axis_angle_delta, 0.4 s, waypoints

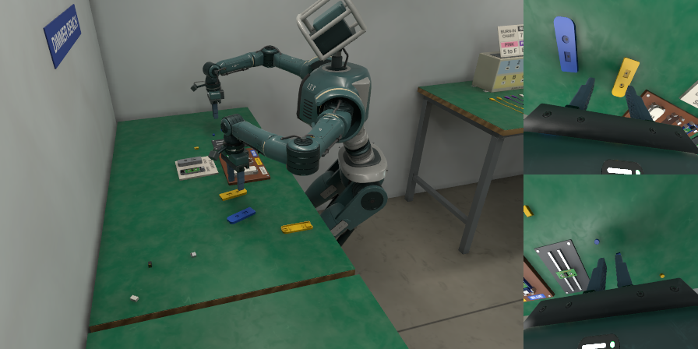R 525 -279 890, 0 -1 -100, 28 -96 1, 17. L 383 289 871, 1 0 -100, 54 -84 1, 56. Base. Camera 247 1426 1560, 4 -86 -50, -100 -3 -2

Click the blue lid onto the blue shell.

right position: 0.0 0.0 0.0; rotation: -0.93 -0.36 0.04 0.1
left position: -2.0 9.3 -2.3; rotation: 0.02 0.01 1.00 5.6
base: 0.0 0.0 0.0
